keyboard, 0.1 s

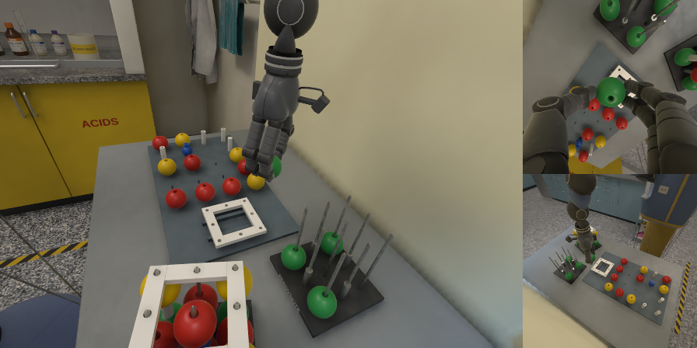R 42 273 420, 0 100 1, -47 1 -88, 42, tips 0 -33 176, 15 32 178, -15 31 178. Base. Camera 471, 5 59 81, 100 -9 0

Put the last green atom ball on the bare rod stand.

> d23 r8 s18 q1 x15
